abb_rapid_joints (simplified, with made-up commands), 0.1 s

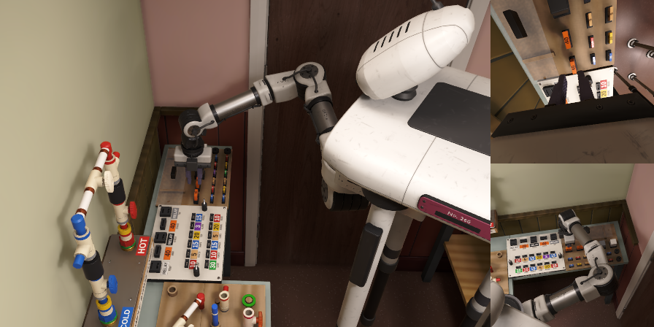R joints 51 105 -104 106 -79 72 109, 732 2 92, 1 1 -100, -84 -55 -2, 22. Torso joints 619. Base. Camera -33 845 1156, 42 -62 -66, -82 -57 1
MoveAbsJ [50.8,105.4,-104.3,106.1,-79.0,71.6,108.6], v10, fine, tool0;
g_MoveTo 21.8;
Set_torso [618.6];
Set_base [0.0,0.0,0.0];

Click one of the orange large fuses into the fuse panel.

MoveAbsJ [50.7,105.4,-104.3,106.0,-78.9,71.8,108.3], v10, fine, tool0;
Set_base [-0.2,0.2,0.0];
